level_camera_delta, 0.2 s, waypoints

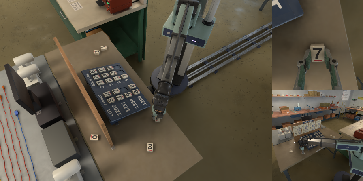R 131 1076 464, 0 100 1, 98 0 19, 33. Base. Camera 1100, 0 85 53, 100 0 0

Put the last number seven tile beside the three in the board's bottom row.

R500499500500500500467 B500500500
